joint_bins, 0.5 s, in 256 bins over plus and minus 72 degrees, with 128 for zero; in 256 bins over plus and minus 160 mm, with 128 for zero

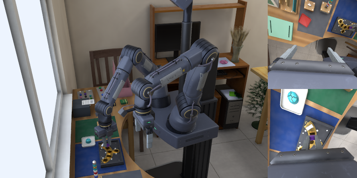R joints -48 64 -24 83 6 48 104, 466 75 52, 0 0 -100, -96 -27 0, 17. L joints -13 3 -28 97 -19 76 -11, 375 373 287, 0 0 -100, 0 -100 0, 110. Torso joints 517. Base. Camera 705 1190 972, -30 -83 -47, -93 36 -3

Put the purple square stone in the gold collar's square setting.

128 128 128 129 128 128 128 1 128 128 128 128 128 128 128 255 128 128 128 128
